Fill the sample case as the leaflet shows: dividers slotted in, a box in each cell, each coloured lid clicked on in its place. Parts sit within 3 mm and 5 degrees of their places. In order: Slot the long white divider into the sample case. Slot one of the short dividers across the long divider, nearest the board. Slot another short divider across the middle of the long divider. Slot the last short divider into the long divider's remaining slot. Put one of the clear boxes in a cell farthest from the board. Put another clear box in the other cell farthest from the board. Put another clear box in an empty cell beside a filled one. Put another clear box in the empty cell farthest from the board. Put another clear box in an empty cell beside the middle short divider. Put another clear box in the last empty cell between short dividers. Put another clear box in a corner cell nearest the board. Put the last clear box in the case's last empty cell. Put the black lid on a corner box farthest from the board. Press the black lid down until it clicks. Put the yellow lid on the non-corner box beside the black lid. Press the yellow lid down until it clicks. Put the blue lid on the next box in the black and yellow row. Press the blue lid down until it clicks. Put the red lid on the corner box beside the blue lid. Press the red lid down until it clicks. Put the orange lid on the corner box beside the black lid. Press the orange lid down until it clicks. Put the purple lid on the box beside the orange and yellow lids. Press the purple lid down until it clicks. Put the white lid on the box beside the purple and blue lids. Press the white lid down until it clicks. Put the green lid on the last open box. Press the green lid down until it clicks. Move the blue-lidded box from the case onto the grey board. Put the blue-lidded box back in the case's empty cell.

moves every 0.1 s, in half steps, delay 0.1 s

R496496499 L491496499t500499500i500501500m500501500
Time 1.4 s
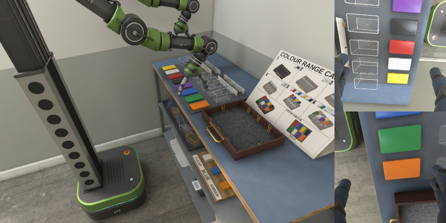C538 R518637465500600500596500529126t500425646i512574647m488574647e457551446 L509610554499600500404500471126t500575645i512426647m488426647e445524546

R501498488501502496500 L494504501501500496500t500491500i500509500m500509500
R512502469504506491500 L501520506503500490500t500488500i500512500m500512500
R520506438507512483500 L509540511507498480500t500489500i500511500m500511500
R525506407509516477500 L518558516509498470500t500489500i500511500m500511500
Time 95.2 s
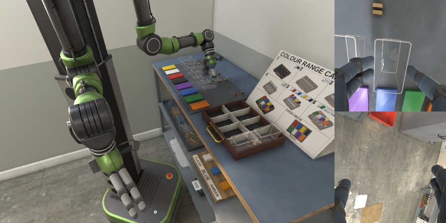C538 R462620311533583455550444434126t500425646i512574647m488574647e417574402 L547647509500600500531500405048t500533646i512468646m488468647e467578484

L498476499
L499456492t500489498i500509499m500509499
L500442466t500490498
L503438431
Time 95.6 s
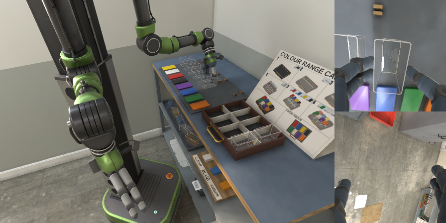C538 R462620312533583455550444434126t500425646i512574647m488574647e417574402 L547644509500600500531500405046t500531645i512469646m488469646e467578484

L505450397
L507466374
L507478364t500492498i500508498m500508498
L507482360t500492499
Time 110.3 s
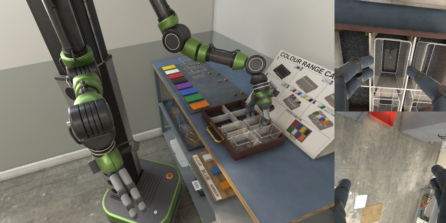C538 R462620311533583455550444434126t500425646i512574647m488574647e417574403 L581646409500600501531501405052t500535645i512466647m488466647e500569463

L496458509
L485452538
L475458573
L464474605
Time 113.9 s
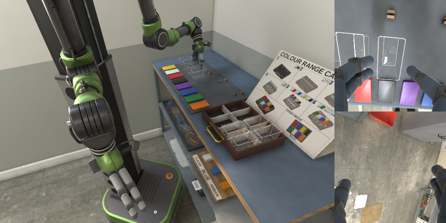C538 R462620312533583455550444434126t500425646i512574647m488574647e417574402 L535638545500600500531500405055t500536645i512465647m488465647e475576495

L500538500
L500540500
L498536499
L498526499
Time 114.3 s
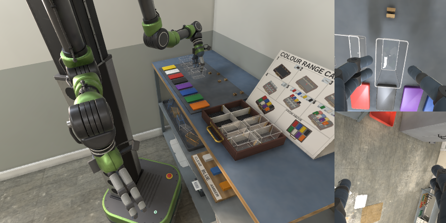C538 R462620312533583455550444434126t500425646i512574647m488574647e417574402 L535644545500600500531500405057t500537645i512464647m488464647e475576496

hold
hold
hold
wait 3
L497498498
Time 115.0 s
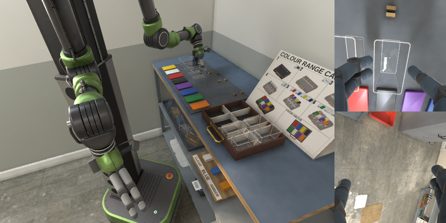C538 R462620312533583455550444434126t500425646i512574647m488574647e417574402 L535647545500600500531500405057t500537645i512464647m488464647e476576496

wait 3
Lt500496500i500504500m500504500
Lt500495500i500505500m500505500
Lt500495500i500505500m500505500
Lt500498500i500502500m500502500
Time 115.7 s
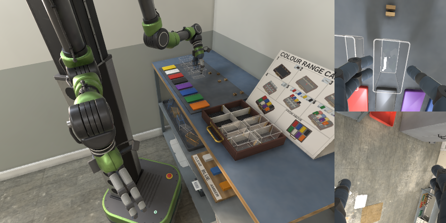C538 R462620312533583455550444434126t500425646i512574647m488574647e417574402 L535647545500600500531500405052t500535645i512466647m488466647e475576496

Lt500495499i500504499m500504499
Lt500491498i500507498m500507498
L498496499t500489497i500509498m500509498
L498482499502500501500t500490498
L497462493504500501500t500490498
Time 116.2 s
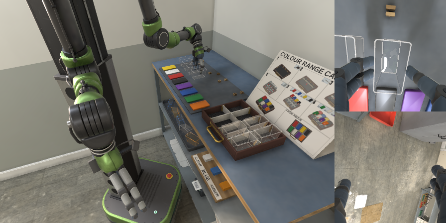C538 R462620312533583455550444434126t500425646i512574647m488574647e417574402 L535646545500600500531500405046t500531645i512469646m488469646e475576496

L501446468i500509499
L504440439504500501500
L507452404500500500500
L510468384497500500500
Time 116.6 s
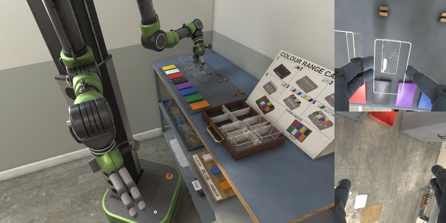C538 R462620312533583455550444434126t500425646i512574647m488574647e417574402 L536638539500600503531503405046t500531645i512469647m488469646e473577492

L510482369496500499500
L512488363
L512490363
L512490363
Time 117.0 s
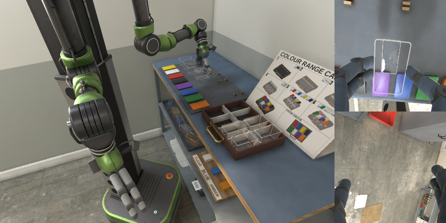C538 R462620311533583455550444434126t500425646i512574647m488574647e417574402 L538635517500600502531502405046t500531645i512469647m488469646e465578483

L512492363
L512492363
L512492363
L512490363
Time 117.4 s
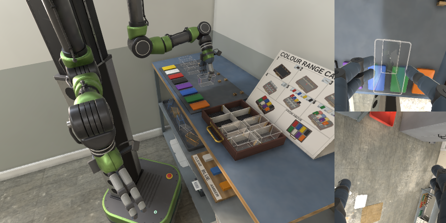C538 R462620311533583455550444434126t500425646i512574647m488574647e417574402 L541634494499600502531502405046t500531645i512469647m488469646e456578479

L512490363
L512490363
L512492363
L515494363
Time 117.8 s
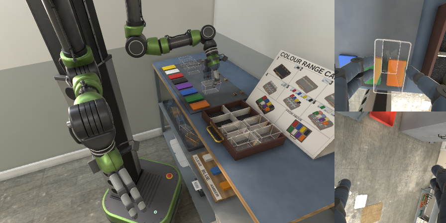C538 R462620311533583455550444434126t500425646i512574647m488574647e417574402 L543632471499600502531502405046t500531645i512469647m488469646e452577481

L515496363
L515498363
L515498363
L515500363
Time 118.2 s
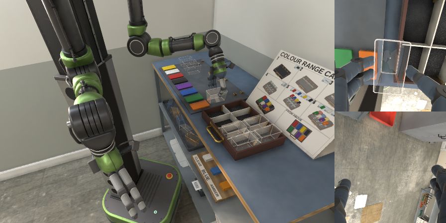C538 R462620311533583455550444434126t500425646i512574647m488574647e417574402 L546632448500600502531502405046t500531645i512469647m488469646e456578483

L515506363
L513512369
L511516392
L509514420
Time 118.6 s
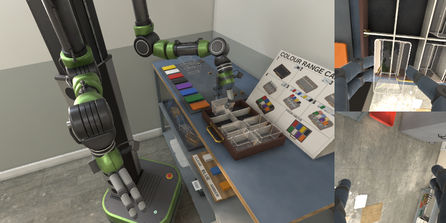C538 R462620311533583455550444434126t500425646i512574647m488574647e417574402 L549633426500600502531502405046t500531645i512469647m488469646e465578481

L504510454
hold
L499500494
hold
